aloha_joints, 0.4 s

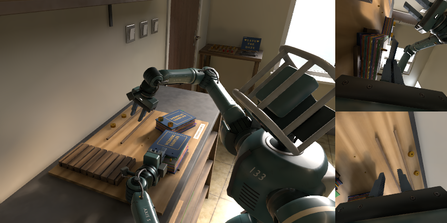R joints 146 66 -127 106 -87 90 -21, 457 -396 108, 32 -21 -92, 75 -54 38, 33. L joints 83 18 -89 93 -11 40 2, 357 -169 84, -43 -90 -5, -3 -4 100, 3. Torso joints 220. Base. Camera 419 540 625, -9 -88 -47, -100 8 4
[1.447, 0.308, -1.547, 1.621, -0.184, 0.701, 0.030, 0.03, 2.547, 1.158, -2.219, 1.856, -1.524, 1.577, -0.373, 0.30, 0.220, 0.000, 0.000, 0.000]

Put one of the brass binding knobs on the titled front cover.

[1.447, 0.309, -1.545, 1.622, -0.182, 0.700, 0.030, 0.00, 2.540, 1.141, -2.211, 1.818, -1.504, 1.581, -0.395, 0.30, 0.220, 0.000, 0.000, 0.000]
